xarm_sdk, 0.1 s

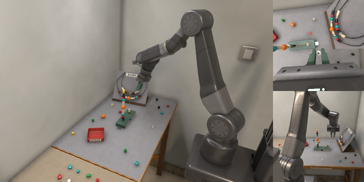R 567 -256 186, 31 -1 -95, -1 -100 0, 16. Base. Camera 162 775 748, 33 -82 -47, -91 -40 5
arm.set_servo_cartesian([567.0, -255.6, 185.9, 179.8, -18.0, -0.7])
arm.set_gripper_position(121)
base.move(0.0, 0.0, 0.0)

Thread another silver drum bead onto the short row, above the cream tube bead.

arm.set_servo_cartesian([583.5, -217.9, 212.4, 180.1, -18.1, 0.2])
arm.set_gripper_position(95)
base.move(-0.2, 0.1, 0.0)
